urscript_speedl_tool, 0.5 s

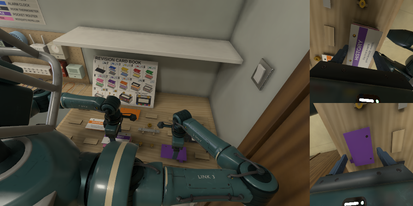R 136 648 421, 0 100 0, 12 0 99, 88. L -148 621 452, 0 100 0, -10 0 -99, 75. Base. Camera 700, 4 65 76, 100 -6 0

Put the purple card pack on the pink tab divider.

speedl(in_tool([0.001, -0.003, 0.046, 0.00, 0.00, 0.00]), a=5) # right
rq_move(50) # right
speedl(in_tool([0.001, -0.001, 0.044, -0.01, 0.00, 0.00]), a=5) # left
rq_move(95) # left
set_base([0.000, 0.000, 0.000])
